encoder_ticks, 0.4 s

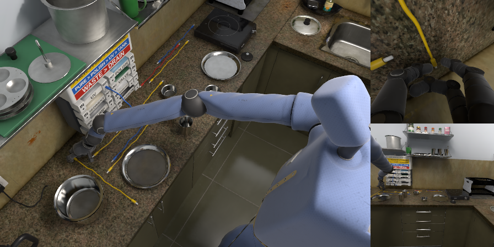R joints 71 -6 -92 34 -40 -16 59, 1094 218 25, 50 25 -83, 36 81 46, 0, tips 0 -10 169, 15 28 178, -15 -26 119. Torso joints 859. Base. Camera 200 567 1502, 30 -47 -83, -84 -54 0
2856,1978,1006,2433,1598,1864,2723,0,0,-10,169,15,28,178,-15,-26,119,859,0,0,2048

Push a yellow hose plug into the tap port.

2851,1967,1004,2409,1608,1873,2712,0,0,-9,167,15,29,178,-15,-26,119,859,0,0,2048
